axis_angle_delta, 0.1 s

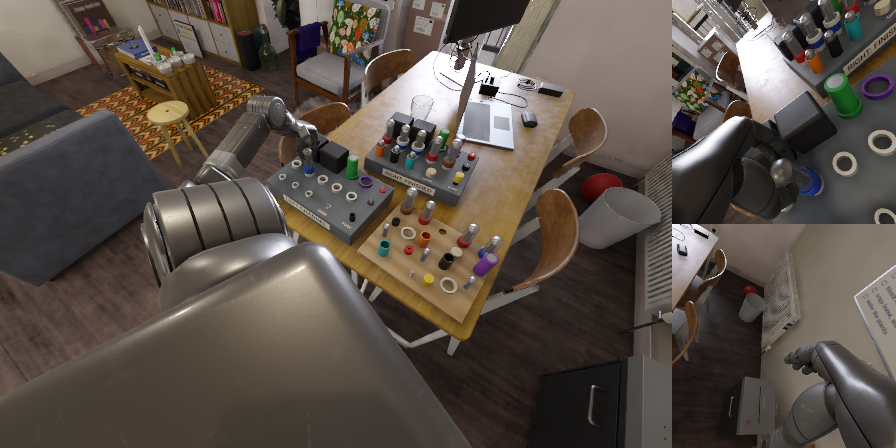R 552 -230 1335, 0 0 -100, 100 0 0, 96, tips 15 -12 123, 21 106 124, 4 106 125, -13 107 122, -28 104 102. L 311 679 891, 1 1 -100, -94 -34 -1, 24, tips 14 -28 124, 24 -66 126, 5 -67 125, -10 -43 56, -22 -42 51. Base. Head 58 54. Camera 30 61 1452, 31 49 -81, 85 -53 0

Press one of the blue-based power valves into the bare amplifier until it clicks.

right position: 0.1 0.3 0.0; rotation: -0.25 0.96 0.14 0.1
left position: 0.0 0.0 -0.2; rotation: 0.98 -0.16 -0.09 0.1; gripper: 2.5; thumb: 0.0 0.0 0.0; index: 0.0 0.0 0.0; middle: 0.0 0.0 0.0; ring: 0.0 0.0 0.0; little: 0.0 0.0 0.0
base: 0.0 0.0 0.0
